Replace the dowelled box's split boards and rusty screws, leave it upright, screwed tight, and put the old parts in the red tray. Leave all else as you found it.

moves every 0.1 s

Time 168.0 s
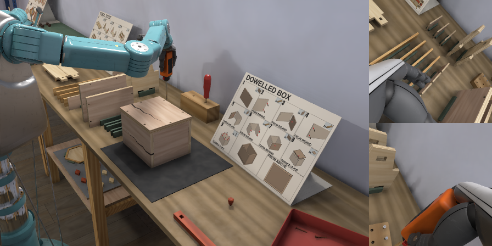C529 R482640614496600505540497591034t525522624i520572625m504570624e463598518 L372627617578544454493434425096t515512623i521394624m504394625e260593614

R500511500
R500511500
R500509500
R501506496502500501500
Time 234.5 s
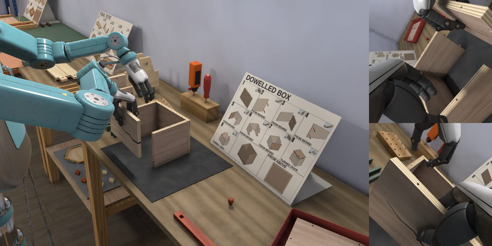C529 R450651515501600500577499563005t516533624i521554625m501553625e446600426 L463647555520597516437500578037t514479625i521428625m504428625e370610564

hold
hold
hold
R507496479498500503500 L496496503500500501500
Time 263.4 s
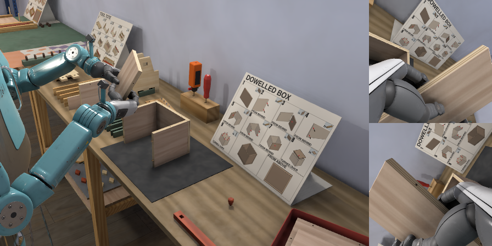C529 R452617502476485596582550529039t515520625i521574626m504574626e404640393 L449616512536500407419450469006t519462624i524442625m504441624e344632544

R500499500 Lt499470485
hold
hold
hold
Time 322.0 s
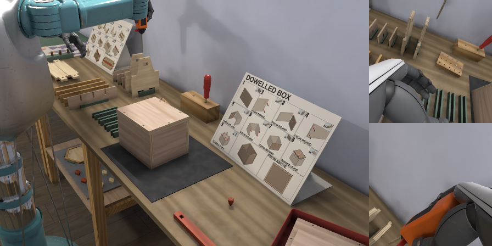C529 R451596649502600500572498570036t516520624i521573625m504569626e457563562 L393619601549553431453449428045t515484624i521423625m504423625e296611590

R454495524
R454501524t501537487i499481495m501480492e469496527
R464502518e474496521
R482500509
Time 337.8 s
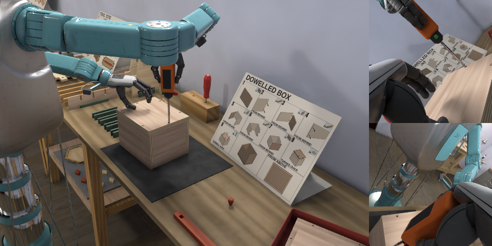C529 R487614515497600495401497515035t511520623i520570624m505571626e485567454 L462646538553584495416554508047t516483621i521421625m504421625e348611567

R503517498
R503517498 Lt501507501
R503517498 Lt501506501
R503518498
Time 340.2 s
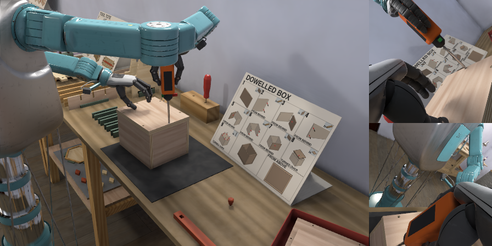C529 R486616515496600495401496514034t502522622i522569624m506573626e486567455 L462645537554584494416554508047t515482624i521421625m504421625e349610567

hold
R505517498 Lt500516500
R505517498
Lt500517500
hold
Lt500517499
Lt500518499
hold
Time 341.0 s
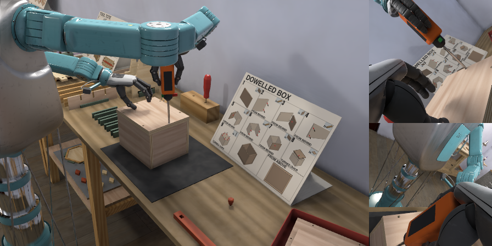C529 R486616515496600495401496514034t502522622i522569624m506573626e486567454 L462645537554584494416554508048t515484624i521421625m504421625e349610567

hold
R502508499499501499500
R500498499500500499500
R500490500500501500500
R500484500
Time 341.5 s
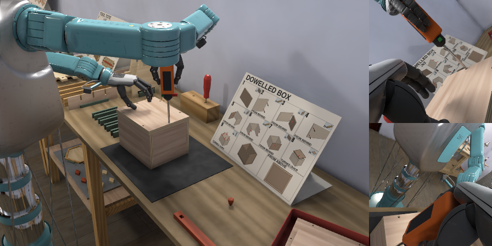C529 R486614514496600495401497513035t509521623i521570625m505572627e485567454 L462644537553584494416553508050t515486624i521421625m504421625e349610568

R499486500t507537487m499482493 Lt500514499
Rt503538487
hold
Rt502537487 Lt499513500
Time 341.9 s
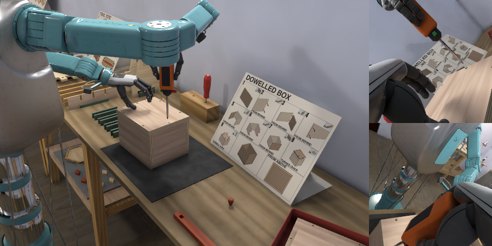C529 R486611514496600495401497514035t510520623i520571625m504571627e485566454 L462645538553585494416553508050t516486623i521421625m504421625e349610567

Lt499511500
Lt500510500
R501500501t504537487 Lt500509500
Lt500509500
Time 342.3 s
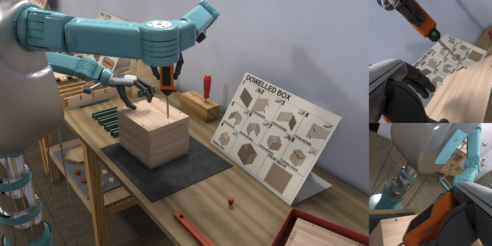C529 R486611514496600495401497514035t507521623i520570625m504572627e485566454 L462645537553585494416553508050t516485622i521421625m504421625e349610567

R501500501t504536487m501481493 Lt500508500
Lt500507501
Lt500506501
Rt506535488 Lt500506501
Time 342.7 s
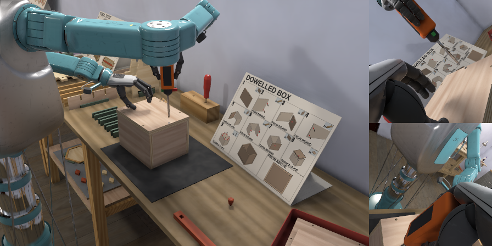C529 R486611515496600495401497514034t503522622i521570625m505573627e485566454 L462645538553585494416553508048t516484622i521421625m504421625e348610567

Lt500506501
R500497511500504500500 L500504502t500514501i500493500m500493500
R499492530500511500500 L500500502t500521500i500488500m500487500
R498489544500516500500 L500490502t499530499i500483500m500483500
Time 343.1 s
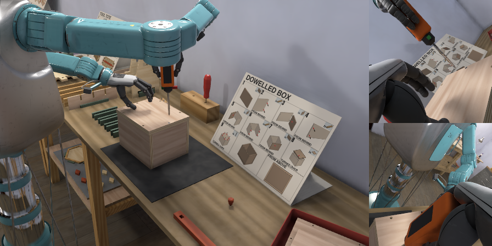C529 R486609520495600495402497521034t501522622i521569625m505573627e486567457 L462644538553585495416553508057t516487623i521415626m504415625e349610568

R497490548500518500500 L499479502t499532497i500485501m500482500e502487511
R496493548501519500500 L496476504497498502500t500529494i500485499m500484500
R497496548501519500500 L492482506491495505500t500508499
R497500548501519501500 L489489510486493508500t500497502
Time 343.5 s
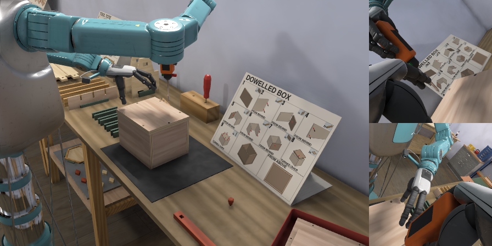C529 R485606540494600496411496546034t501522622i521569625m505573627e488569469 L461636539550586492414550502096t516521620i521395625m504395626e348605572

R497503548501519500500 L487492512484492508500t500492504
R496508548501519500500e500503523 L487491511484492508500t500494502
R496515548501519500500e499504524 L486492511485492509500
R497520548501518500500e498506525 L487491511485492509500e493489513
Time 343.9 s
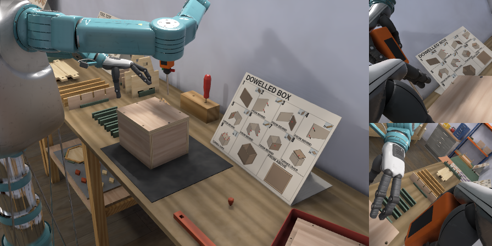C529 R483610561492600498427495568034t501522622i521569625m505573627e488571480 L455633543541588477409538482096t516513623i521396625m504394626e345603577

R497523547501518500500 L487492511484492509500e493485515
R497523547501518499500 L487492512484492509500e492486514
R497524547501519499500 L487493512485492509500e492484514
R497524547501519500500 L487493511485492508500e492484514
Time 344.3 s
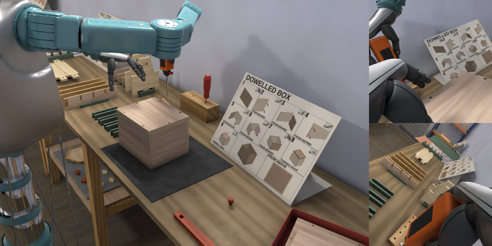C529 R482620581492600501447495585034t501522622i521569625m505573627e487575492 L449630548533586462409519464096t516513623i521396625m504394626e342597583

R497524547501518500500 L486492511484492508500e491488512
R497524547501518499500 L486493512484492509500
R497524547501519499500 L486492511485492509500
R497525546501518499500 L487493511485492509500
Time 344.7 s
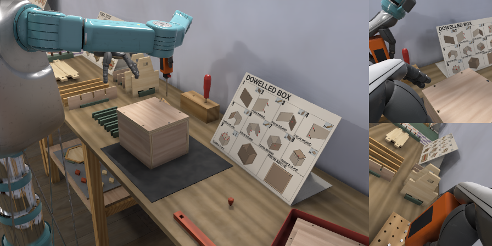C529 R481630601492600503471495596034t501522622i521569625m505573627e481579507 L443626552529579446413499451096t516513623i521396625m504394626e338593587

R497527545501518499500 L487493511484492508500
R498524535501514499500 L486493511484492508500
R499516517501507499500 L486493511485492509500
R501508504 L486493511485492509500
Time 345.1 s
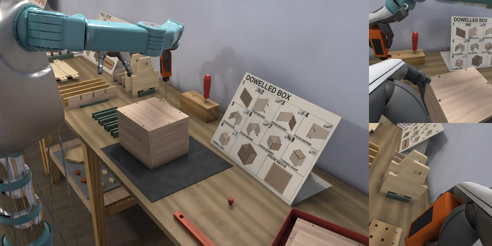C529 R480640615492600505490495599034t500522622i521569625m505573627e473583519 L437623556527569433421476444096t516513623i521396625m504394626e333593590

R502504499 L486493510485492509500
L486494510485492508500
L486494511484492508500
L489495509488494507500
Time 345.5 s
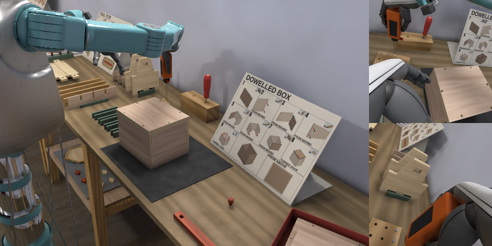C529 R480641615493600505490494599034t500522622i521569625m505573627e473584519 L431619560528556422432454443096t516513623i521396625m504394626e329594591

L494497504494498504500
Rt510534490m500479493
L500500499500500500500
hold
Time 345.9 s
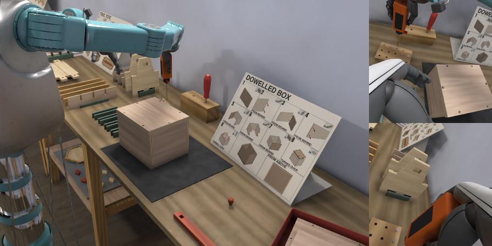C529 R480641615493600505490494599034t501522622i521569625m505573627e473584519 L430618561528552419435448444096t516513623i521396625m504394626e328593592

L500500500
hold
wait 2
R499499499
hold
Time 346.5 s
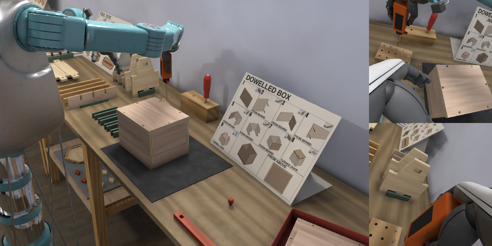C529 R480641614493600505490494599034t501522622i521569625m505573627e473584519 L430618561528552419435449444096t516513623i521396625m504394626e328593592

hold
hold
hold
hold
R500498500
hold
hold
R500499500
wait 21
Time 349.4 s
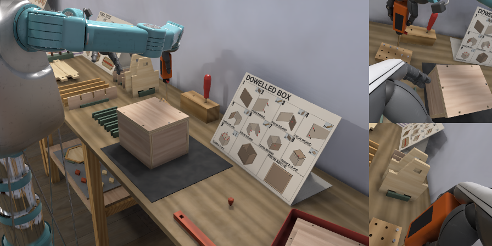C529 R480641614493600505490494599034t501522622i521569625m505573627e473584519 L430618561528552419435449444096t516513623i521396625m504394626e328593592

R500503500501500501500
R500508500
R500509500
R500505500
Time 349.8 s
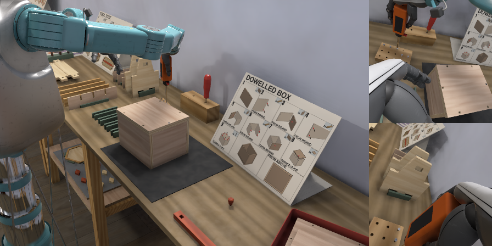C529 R480644615492600506490493599034t501522622i521569625m505573627e472585519 L430618561528552419435449444096t516513623i521396625m504394626e328593592

R500502501
R500501501
R499501500
R499501498
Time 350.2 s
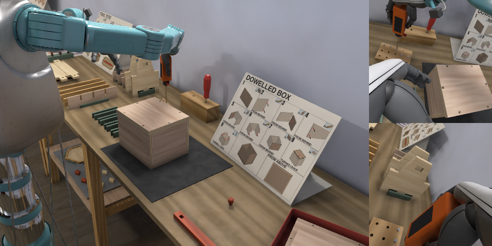C529 R480644615492600506490493599034t501522622i521569624m505573627e472586520 L430618561528552419435449444096t516513623i521396625m504394626e328593592

R501501497
R503501498
R502502500
R499502501
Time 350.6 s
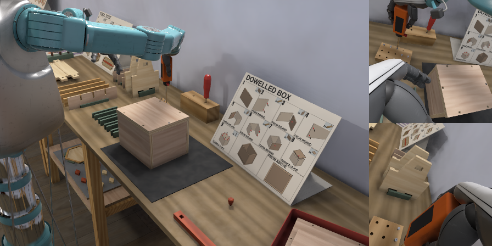C529 R480644614492599506490493599034t501522622i521569624m505572627e472586519 L430618561528552419435449444096t516513623i521396625m504394626e328593592

R499504501
R499505501
R500505500
hold
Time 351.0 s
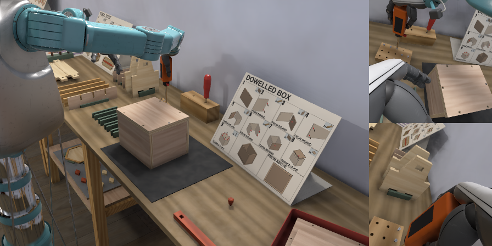C529 R480645615492600506490493599034t501522622i521569624m505572627e472586520 L430618561528552419435449444096t516513623i521396625m504394626e328593592

R500499499
R500494499
R500489500
R500484501
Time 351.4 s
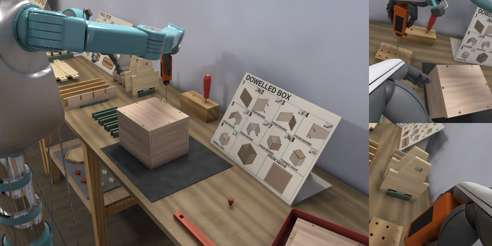C529 R480642614492600506490493599034t501522622i521569624m505572627e473585519 L430618561528552419435449444096t516513623i521396625m504394626e328594592

R500478500e505487498
R500475500e506485498
R500482500 Le499497502
R499492500
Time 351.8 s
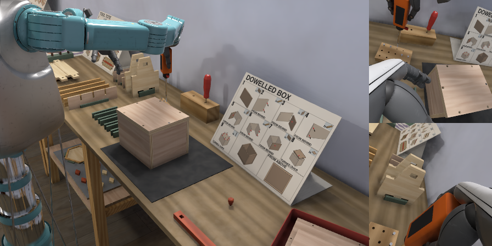C529 R480635614492600506490493599034t501522622i521569624m505572627e474581518 L430619561528553420435449444096t516513623i521396625m504394626e328593592

L500500500
hold
R500499500
hold
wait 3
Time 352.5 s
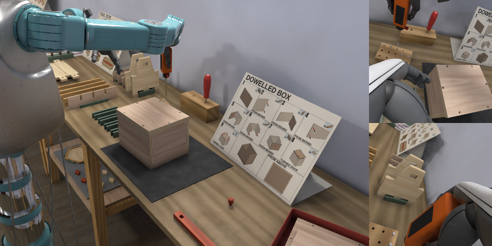C529 R480635614492600506490493599034t501522622i521569624m505572627e474581518 L430619561528552419435449444096t516513623i521396625m504394626e328593592

hold
hold
hold
hold
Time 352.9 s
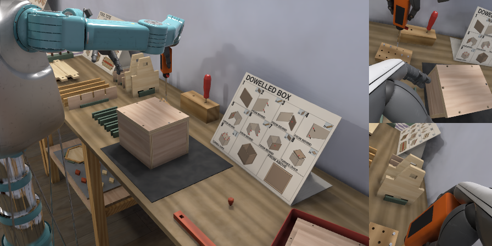C529 R480635614492600506490493599034t501522622i521569624m505572627e474581518 L430619561528552419435449444096t516513623i521396625m504394626e328593592

hold
hold
hold
hold
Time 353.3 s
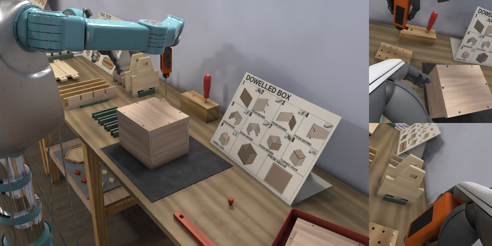C529 R480635614492600506490493599034t501522622i521569624m505572627e474581518 L430619561528552419435449444096t516513623i521396625m504394626e328593592

hold
hold
hold
hold
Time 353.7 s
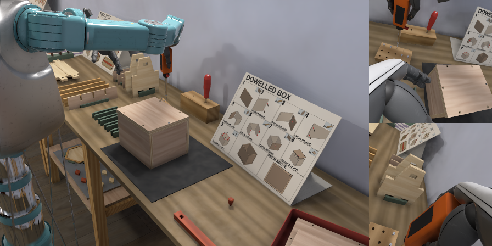C529 R480635614492600506490493599034t501522622i521569624m505572627e474581518 L430619561528552419435449444096t516513623i521396625m504394626e328593592

hold
hold
hold
hold
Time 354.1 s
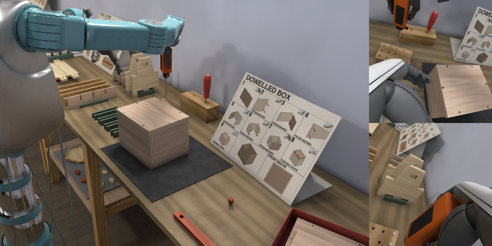C529 R480635614492600506490493599034t501522622i521569624m505572627e474581518 L430619561528552419435449444096t516513623i521396625m504394626e328593592

hold
hold
hold
hold
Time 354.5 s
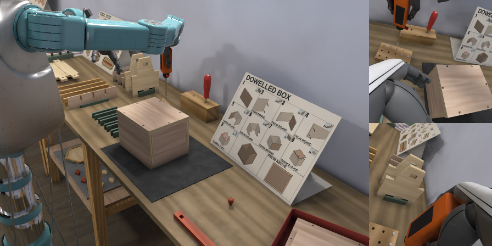C529 R480635614492600506490493599034t501522622i521569624m505572627e474581518 L430619561528552419435449444096t516513623i521396625m504394626e328593592

hold
R494488482500493500500
R487478465500486500500
R485472456500482500500
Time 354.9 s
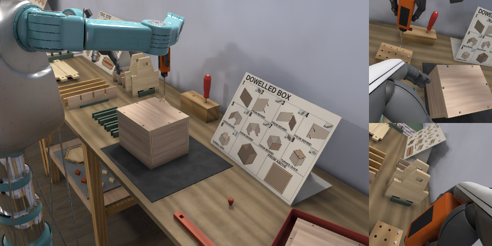C529 R478630608492600506481493598034t501522622i521569624m505572627e479579511 L430619562528552419435449444096t516513623i521396625m504394626e328593592

R483473456500482500500
R484473457500482500500e515488465
R484473457500482501500e512489468
R484472457499481501500e509489470
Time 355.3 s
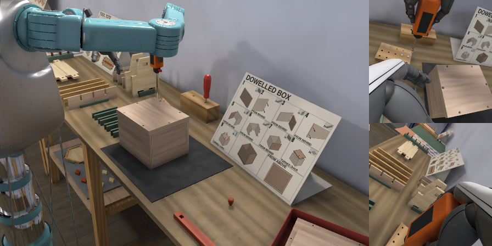C529 R471619590491600504456492590034t501522622i521569624m505572627e486575496 L430618561528552419435449444096t516513623i521396625m504394626e328592592

R483473456499481500500e507492472
R483473457499482500500e506491473
R483474457499482501500e505489473
R484474456500481501500e503492476
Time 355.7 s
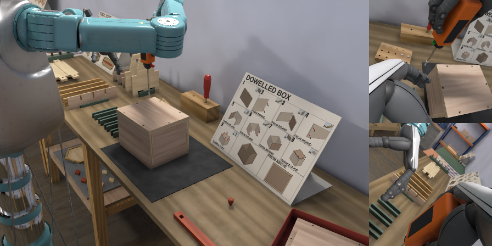C529 R464609572491600501435493575034t501522622i521569624m505572627e488571484 L430619561528552419435449444096t516513623i521396625m504394626e328593592

R484476456500481501500e502493476
R483485455499482500500
R484495458499483500500
R490502474499488500500
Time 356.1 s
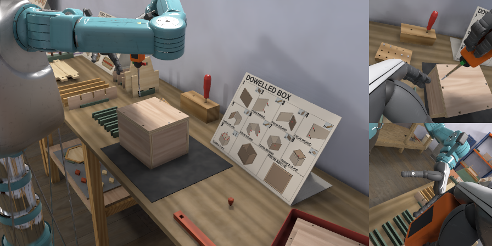C529 R457602554491600499418493556034t501522622i521569624m505572627e489569474 L430619561528552419435449444096t516513623i521396625m504394626e328593592

R496505490
R499505498499499501500
R500503500
hold
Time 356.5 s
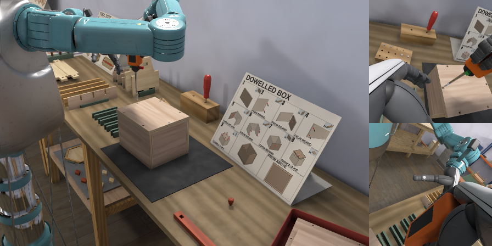C529 R456605551491600498415493553034t501522622i521569624m505572627e489569472 L430619561528552419435449444096t516513623i521396625m504394626e328592592

hold
hold
hold
hold
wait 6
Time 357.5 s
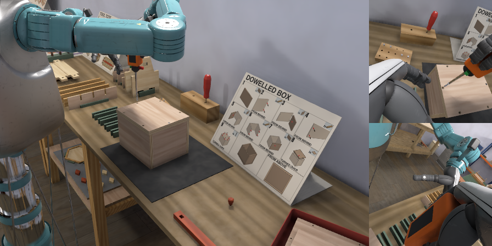C529 R456605551490600498415493553034t501522622i521569624m505572627e489569472 L430619561528552419435449444096t516513623i521396625m504394626e328592592

hold
hold
hold
hold
hold
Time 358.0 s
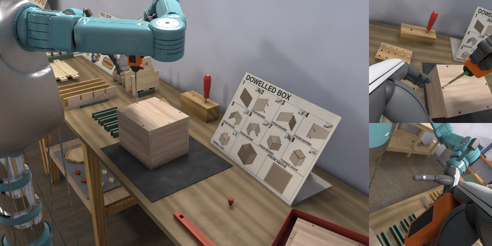C529 R456605551490600498415493553034t501522622i521569624m505572627e489569472 L430619561528552419435449444096t516513623i521396625m504394626e328592592

hold
hold
hold
hold
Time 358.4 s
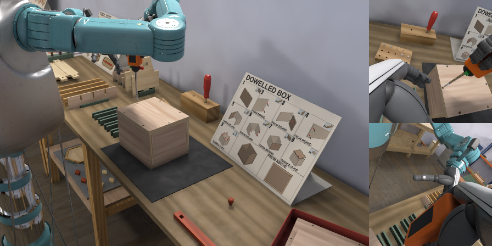C529 R456605551490600498415493553034t501522622i521569624m505572627e489569472 L430619561528552419435449444096t516513623i521396625m504394626e328592592

hold
Rm501479492
hold
hold
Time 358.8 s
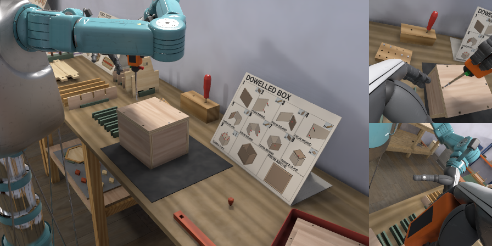C529 R456605551490600498415493553034t501522622i521569624m507572627e489569472 L430619561528552419435449444096t516513623i521396625m504394626e328592592

hold
Rm499480493
hold
hold
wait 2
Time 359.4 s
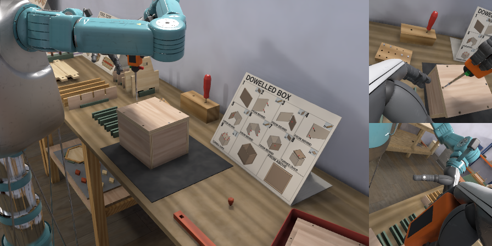C529 R456605551490600498415493553034t501522622i521569624m507572627e489569472 L430619561528552419435449444096t516513623i521396625m504394626e328592592

hold
hold
hold
hold
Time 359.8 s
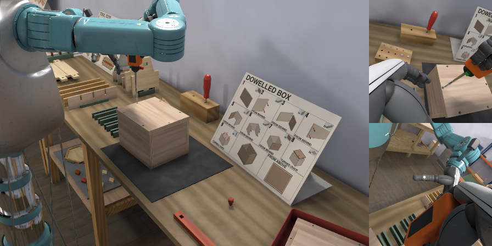C529 R456605551490600498415493553034t501522622i521569624m507572627e489569472 L430619561528552419435449444096t516513623i521396625m504394626e328592592

hold
hold
hold
hold
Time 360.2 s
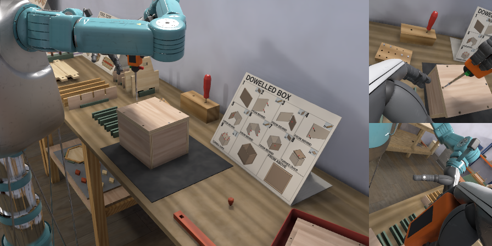C529 R456605551490600498415493553034t501522622i521569624m507572627e489569472 L430619561528552419435449444096t516513623i521396625m504394626e328592592

hold
hold
hold
Rt511535489
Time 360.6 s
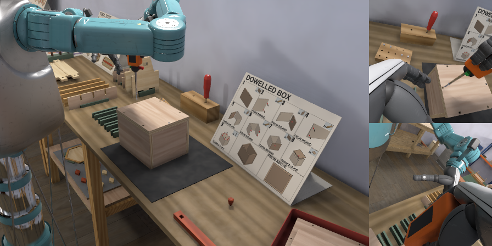C529 R456605551490600498415493553034t501522622i521569624m507572627e489569472 L430619561528552419435449444096t516513623i521396625m504394626e328592592

hold
hold
hold
hold
hold
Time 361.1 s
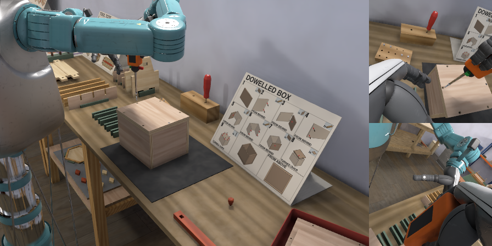C529 R456605551490600498415493553034t502522622i521569624m507572627e489569472 L430619561528552419435449444096t516513623i521396625m504394626e328592592

hold
hold
hold
hold
